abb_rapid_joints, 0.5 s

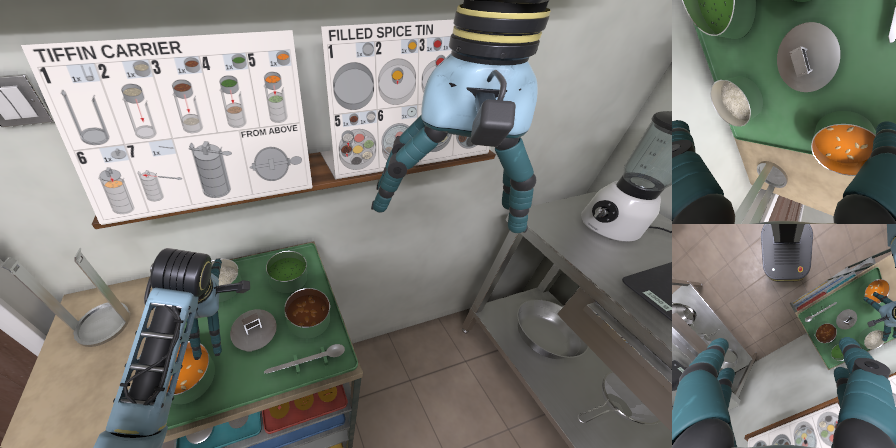R joints 137 17 -104 83 134 -97 -26, 412 -26 1306, 0 0 -100, 0 100 0, 112, tips 19 -66 131, 19 66 131, -19 66 131, -19 -66 131. L joints 0 10 11 119 -2 -100 15, 440 377 927, 29 25 -92, -85 -38 -37, 112, tips 19 93 114, 19 -94 113, -19 -94 113, -19 94 113. Torso joints 787. Base. Head 14 41. Camera 136 23 1496, 73 18 -66, 24 -97 0
T_ROB_R: MoveAbsJ [137.3,16.5,-103.8,83.2,134.5,-97.2,-26.2], vmax, fine, tool0;
T_ROB_R: g_MoveTo 111.7;
T_ROB_R: Set_thumb [18.6,-65.8,131.2];
T_ROB_R: Set_index [18.6,65.7,131.2];
T_ROB_R: Set_middle [-18.6,65.7,131.2];
T_ROB_R: Set_ring [-18.6,-65.7,131.2];
T_ROB_L: MoveAbsJ [-0.3,10.0,10.9,118.5,-1.6,-100.3,15.4], vmax, fine, tool0;
T_ROB_L: g_MoveTo 111.7;
T_ROB_L: Set_thumb [18.6,92.9,114.0];
T_ROB_L: Set_index [18.6,-94.2,112.9];
T_ROB_L: Set_middle [-18.6,-94.5,112.8];
T_ROB_L: Set_ring [-18.6,94.3,112.9];
Set_torso [787.5];
Set_base [0.0,0.0,0.0];
Set_head [14.0,41.0];

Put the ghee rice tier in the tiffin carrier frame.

T_ROB_R: MoveAbsJ [137.7,16.8,-103.6,83.9,134.6,-97.1,-25.7], vmax, fine, tool0;
T_ROB_L: MoveAbsJ [-0.9,9.9,11.1,119.4,-1.5,-100.5,15.4], vmax, fine, tool0;
T_ROB_L: Set_thumb [18.6,94.2,112.7];
T_ROB_L: Set_index [18.6,-94.8,112.5];
T_ROB_L: Set_middle [-18.6,-94.8,112.5];
T_ROB_L: Set_ring [-18.6,94.8,112.4];
Set_base [46.3,12.4,-9.3];
